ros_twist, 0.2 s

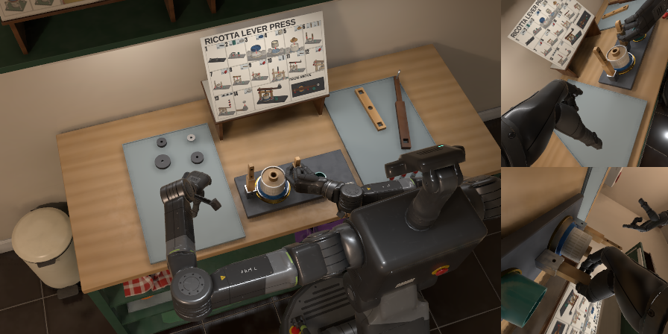R 426 96 123, 97 -5 -24, 4 100 -4, 18, tips 15 30 124, 24 63 125, 7 63 125, -10 43 56, -22 42 51. L 382 432 213, 0 0 -100, -76 65 0, 70, tips 15 12 123, 15 -103 124, 6 -43 76, -10 -40 66, -22 -39 59. Base. Camera -403 583 1708, 48 -19 -86, -35 -94 1

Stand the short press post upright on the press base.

right_twist: {linear: {x: 0.000, y: 0.000, z: 0.000}, angular: {x: 0.00, y: 0.00, z: 0.00}}
right_gripper: {position: 0.003}
right_thumb: {thumb_x: -0.011, thumb_y: -0.079, thumb_z: 0.042}
right_index: {index_x: 0.007, index_y: 0.045, index_z: 0.021}
right_middle: {middle_x: 0.003, middle_y: 0.034, middle_z: 0.016}
right_ring: {ring_x: 0.000, ring_y: 0.000, ring_z: 0.000}
right_little: {little_x: 0.000, little_y: 0.000, little_z: 0.000}
left_twist: {linear: {x: 0.000, y: 0.000, z: 0.000}, angular: {x: 0.00, y: 0.00, z: 0.00}}
left_gripper: {position: 0.065}
left_thumb: {thumb_x: 0.000, thumb_y: -0.024, thumb_z: 0.003}
left_index: {index_x: -0.001, index_y: 0.042, index_z: 0.010}
left_middle: {middle_x: 0.000, middle_y: 0.000, middle_z: 0.000}
left_ring: {ring_x: 0.000, ring_y: 0.000, ring_z: 0.000}
left_little: {little_x: 0.000, little_y: 0.000, little_z: 0.000}
cmd_vel: {linear: {x: 0.000, y: 0.000}, angular: {z: 0.00}}
